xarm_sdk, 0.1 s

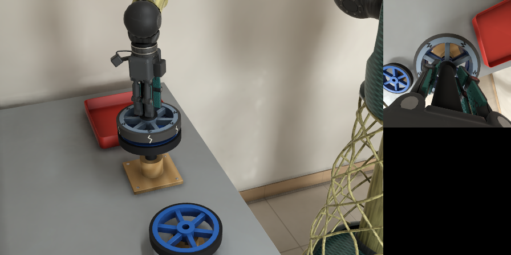R 620 -476 231, 0 0 -100, -90 -44 0, 40. Camera 1294 385 868, -58 -60 -55, -72 70 0
arm.set_servo_cartesian([619.7, -476.5, 230.9, -180.0, 0.0, -63.8])
arm.set_gripper_position(303)

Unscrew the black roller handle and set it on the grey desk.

arm.set_servo_cartesian([619.8, -475.7, 225.4, -180.0, 0.0, -67.8])
arm.set_gripper_position(136)
